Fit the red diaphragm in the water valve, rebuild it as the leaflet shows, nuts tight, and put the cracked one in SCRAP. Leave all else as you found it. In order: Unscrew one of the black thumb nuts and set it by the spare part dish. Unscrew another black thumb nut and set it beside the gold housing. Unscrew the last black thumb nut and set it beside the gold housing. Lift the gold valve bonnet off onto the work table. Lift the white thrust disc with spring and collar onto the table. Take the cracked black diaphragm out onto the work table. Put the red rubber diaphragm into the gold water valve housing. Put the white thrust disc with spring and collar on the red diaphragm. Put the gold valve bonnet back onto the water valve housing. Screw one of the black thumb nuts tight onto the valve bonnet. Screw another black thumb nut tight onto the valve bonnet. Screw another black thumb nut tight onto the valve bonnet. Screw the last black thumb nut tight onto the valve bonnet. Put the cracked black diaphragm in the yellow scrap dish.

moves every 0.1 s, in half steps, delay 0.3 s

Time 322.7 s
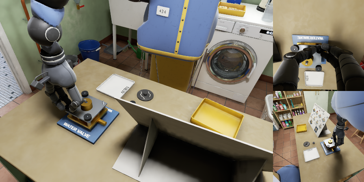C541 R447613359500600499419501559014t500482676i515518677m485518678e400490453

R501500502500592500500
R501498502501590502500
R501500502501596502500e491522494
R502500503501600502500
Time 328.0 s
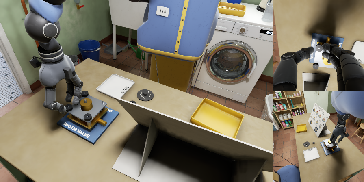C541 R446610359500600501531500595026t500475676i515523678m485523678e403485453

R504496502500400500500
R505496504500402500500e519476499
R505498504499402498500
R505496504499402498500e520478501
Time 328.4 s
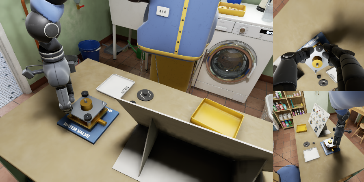C541 R446610359499600500457500590026t500475676i515523678m485523678e407479453

R502498503500402500500
R502498503500402500500
R503504505500400500500e523482494
R502506503500414500500
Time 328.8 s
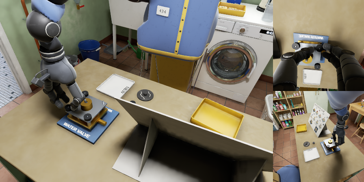C541 R447610360500600499407500537026t500475676i515523678m485523678e412473453

R501502502500450500500
hold
hold
hold
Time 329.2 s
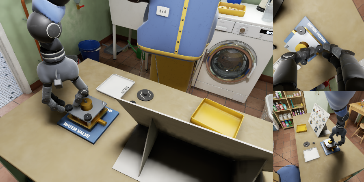C541 R447611360500600500405500468025t500475676i515523678m485523678e417468453

R504502502500500500500t500505501i500494500m500494500
R504506502t500510501e484522494
R503506500t500505501i500494500e477528495
Rt500506500i500499500m500499500e478526496
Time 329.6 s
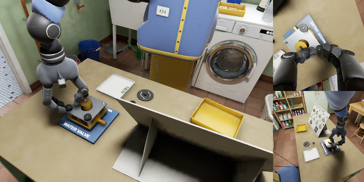C541 R447611360500600500408500461026t500475676i515523678m485523678e418468453

Rt500504497i500496498m500496498e480524497
R504502502500506500500t500509496i500493497m500492497e473534497
R503502500500542500500t500512494i500490496m500489496e444566498
R502500499500580500500e443572496
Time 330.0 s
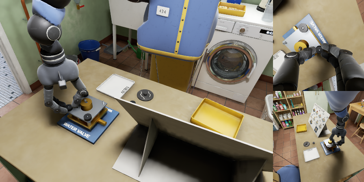C541 R447612360501600500408500461016t500481678i515519679m485519679e414471453

R502500499500598500500t500510496
R504500499501598502500i500492498
R504500499501602502500i500493498m500491497
R503500500501602502500
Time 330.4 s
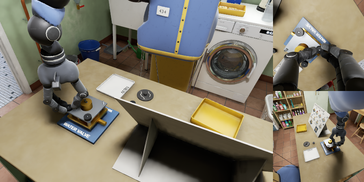C541 R447613360501600499400501490013t500482676i515517678m485518678e405481453

R501500502500600500500e487526495
R501500502500602500500
R501498502501600502500
R501500502501598502500
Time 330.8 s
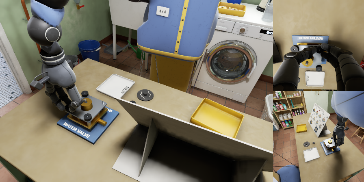C541 R447613359500600500420500560013t500482676i515517678m485518678e401488452

R503500500501592502500e494516495
R501500502500592500500e499506496
R502500503500594500500
R502500503501598502500
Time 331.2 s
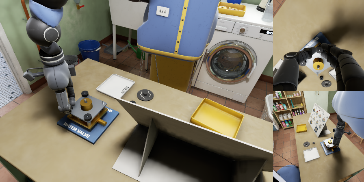C541 R446613359500600500481500598013t500482676i515517678m485518678e398493452

R502500503501600502500e489524495
R502498503500600500500
R503500505500598500500
R503500505501598502500e492522496
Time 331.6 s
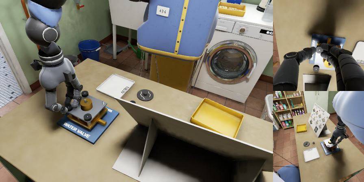C541 R445613359500600500549500587013t500482676i515517678m485518678e397496452

R505500504501598502500
R505498504500598500500
R505500504500596500500e489524498
R505500504500596500500
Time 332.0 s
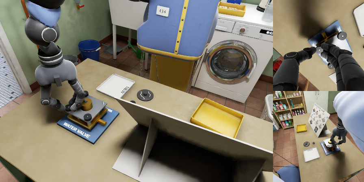C541 R445613360500600500595500532013t500482676i515517678m485518678e394500452

R505500504501596502500
R505500504500598500500e493522497
R506500501500598500500
R506500501500598500500
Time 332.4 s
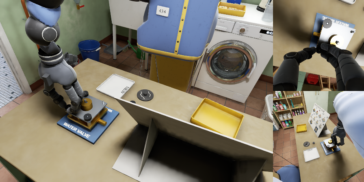C541 R445613360500600500592500462013t500482676i515516678m485518678e392504452

R504500499500596500500t500511496i500499499m500488496e502496499
R503502500500590500500e507480503
R503502500500592500500i500503501
R502502499500594500500t500506498i500506503m500489497
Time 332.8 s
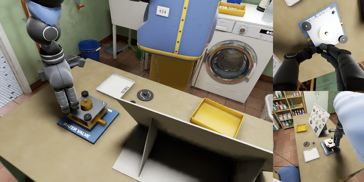C541 R446612361501600500544500410011t500482676i515512676m485519678e391508452

R500504500501590502500t500502500i500510504m500491497e493520497
R501506502501558502500
hold
R500506503498506501500
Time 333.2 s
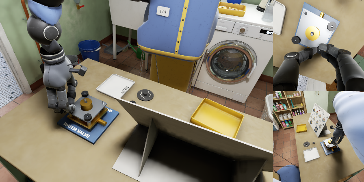C541 R447612361501600500478500402008t500484675i515510675m485520678e391507452

Ri500499500m500494498
Rt500502499i500496498
hold
Rt500501500i500498499m500496499
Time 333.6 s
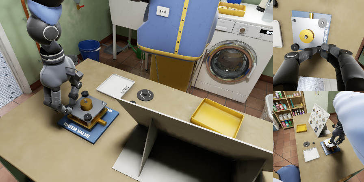C541 R447612361501600500454500411012t500484676i515518678m485518678e391508452

R502502503t500501500i500501501m500499500e502496499
R502498503t500499500i500503501m500501500e506486501
R504494502t500498500i500504501m500502500e508480501
R503490500500494500500t500496501i500505501m500503500e508480501
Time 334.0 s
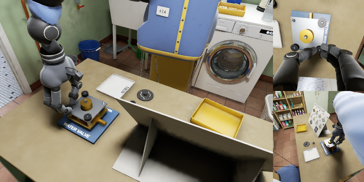C541 R446612361501600499454500411012t500483676i515516677m485518678e391508452

R501490502500460500500t500495500i500505500m500504500e507480503
R501488502500424500500t500495501m500503500e507480503
R500490503500406500500t500496500e508482501
R501492502500404500500e508484501
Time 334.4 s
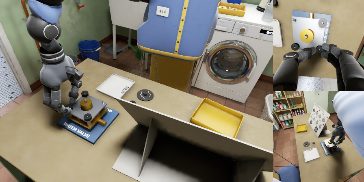C541 R446611361501600500459500409018t500481676i515521678m485521678e392503453

R501494502500404500500t500498500e510482500
R500496500500404500500
R500498500500404500500e509486499
R500496500500404500500
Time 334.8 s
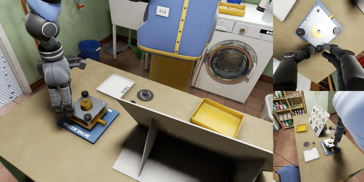C541 R446610361501600500527500404025t500476676i515523678m485523678e394498453

R502496499500404500500e512480499
R503498498500406500500
R502496499500412500500
R502496499500414500500
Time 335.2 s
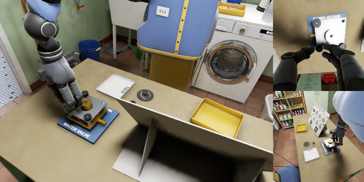C541 R445610361500600501584500446026t500475676i515523678m485523678e397494454

R502498499500412500500
R503498500500406500500
R504496499500404500500
R504496499500402500500e513482498
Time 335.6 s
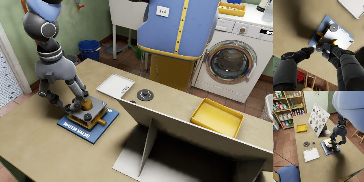C541 R445610360500600501599500511026t500475676i515523678m485523678e399490453

R504498499500404500500
R504502499499404498500e513482498
R504506499499402498500
R503508500498426501500
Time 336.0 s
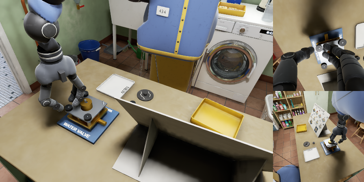C541 R446610360499600501568500574026t500475676i515523678m485523678e402486453

R504510502498464501500e494516495
R504508502e488522496
R501504502
hold
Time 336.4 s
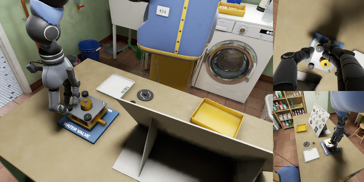C541 R446612359499600500514500599026t500475676i515523678m485523678e405482452

hold
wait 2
Rt500504500i500495500m500495500
Rt500510500m500490500
Ri500495500m500495500
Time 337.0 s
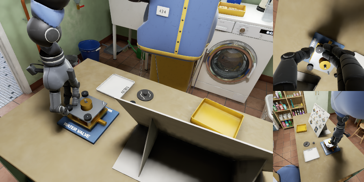C541 R446613359499600500513500599026t500475676i515523678m485523678e404485452

Rt500501500i500495500m500499500
Rt500502499i500498499m500497499
Rt500507497i500495498m500493498
Rt500510496i500494497m500492497
